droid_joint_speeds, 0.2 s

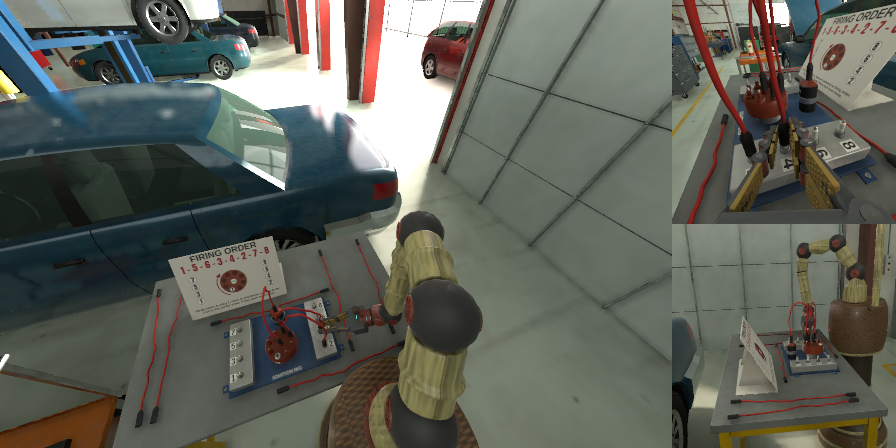R joints 27 33 56 100 82 67 -10, 385 105 84, 24 90 -36, 96 -26 -1, 17. Torso joints 388. Base. Camera 51 162 1014, 66 -22 -71, -32 -95 0

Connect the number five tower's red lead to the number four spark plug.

[0.00, 0.05, 0.01, -0.05, 0.01, 0.00, -0.02, 1.00, 0.000, 0.000, 0.000, 0.00]
